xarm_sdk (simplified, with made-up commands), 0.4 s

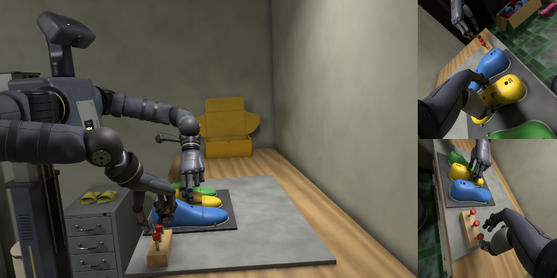R 423 -382 107, 0 0 -100, 64 77 0, 27, tips 15 25 124, 24 68 126, 6 68 125, -10 40 66, -21 39 59. L 456 -92 68, 1 1 -100, -10 99 1, 41, tips 14 -18 124, 24 -74 125, 7 -75 126, -10 -43 55, -22 -42 50. Camera 608 -1006 402, -8 98 -17, 100 7 -6
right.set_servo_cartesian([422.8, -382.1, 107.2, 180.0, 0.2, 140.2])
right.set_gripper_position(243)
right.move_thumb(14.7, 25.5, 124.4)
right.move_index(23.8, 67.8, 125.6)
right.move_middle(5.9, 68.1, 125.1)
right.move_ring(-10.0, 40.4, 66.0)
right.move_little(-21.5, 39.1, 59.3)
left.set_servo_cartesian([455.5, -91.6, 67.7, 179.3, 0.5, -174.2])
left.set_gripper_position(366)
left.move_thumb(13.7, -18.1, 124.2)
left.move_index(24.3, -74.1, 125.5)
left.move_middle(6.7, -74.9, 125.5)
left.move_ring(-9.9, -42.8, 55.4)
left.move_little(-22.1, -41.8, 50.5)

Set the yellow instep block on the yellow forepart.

right.set_servo_cartesian([422.7, -381.9, 107.3, 180.0, 0.2, 140.3])
right.set_gripper_position(246)
right.move_thumb(14.8, 25.1, 124.5)
right.move_index(23.9, 68.0, 125.7)
right.move_middle(5.9, 68.3, 125.2)
right.move_ring(-10.0, 40.6, 65.8)
right.move_little(-21.2, 39.1, 59.3)
left.set_servo_cartesian([455.2, -91.2, 57.9, 179.3, 0.5, -174.2])
left.set_gripper_position(236)
left.move_thumb(17.0, -54.0, 112.4)
left.move_index(22.2, -56.0, 121.4)
left.move_middle(5.9, -56.0, 119.5)
left.move_ring(-10.0, -43.0, 55.3)
left.move_little(-21.7, -41.9, 50.3)
